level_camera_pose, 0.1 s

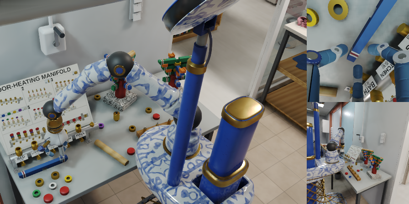R -304 1168 1001, 1 100 -1, -54 1 84, 39, tips 0 -28 147, 24 14 147, -24 14 146. Base. Camera 1964, 6 64 76, 100 -9 0
R424792500501600499446501584039t500500500i500500500m500500500 B500500500

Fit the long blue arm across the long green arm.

R423795501500600499446501584039
